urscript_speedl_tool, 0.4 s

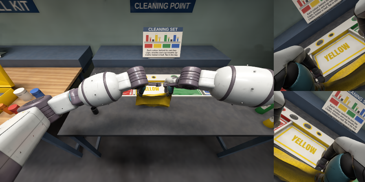R 209 489 449, 0 100 -1, 0 1 100, 0, tips 22 53 150, 30 71 154, 6 69 152. L 24 489 450, 0 100 -1, 0 -1 -100, 0, tips 23 -51 151, 31 -69 154, 6 -68 153. Base. Head 0 46. Camera 634, 0 72 70, 100 0 0

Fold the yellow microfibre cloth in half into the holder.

speedl(in_tool([-0.016, 0.084, 0.046, 0.11, 0.00, 0.00]), a=5) # right
rq_move(254) # right
set_thumb([0.000, 0.000, 0.000]) # right
set_index([0.000, 0.000, 0.000]) # right
set_middle([0.000, 0.000, 0.000]) # right
speedl(in_tool([0.014, -0.084, 0.048, -0.11, -0.01, 0.00]), a=5) # left
rq_move(255) # left
set_thumb([0.000, 0.000, 0.000]) # left
set_index([0.000, 0.000, 0.000]) # left
set_middle([0.000, 0.000, 0.000]) # left
set_base([0.000, 0.000, 0.000])
set_head([0.00, 0.00])
